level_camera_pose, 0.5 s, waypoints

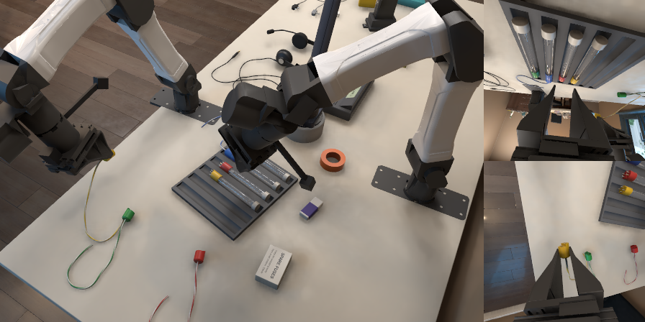R -279 631 572, 31 95 5, 89 -27 -36, 18. L 12 650 556, -45 80 40, -68 -1 -74, 31. Camera 724, 0 75 66, 100 0 0
R430658393531595505589473464018 L503662389455580540432499426031

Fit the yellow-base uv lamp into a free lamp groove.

R428653389525596490590473466008 L498662382457581540432500427031
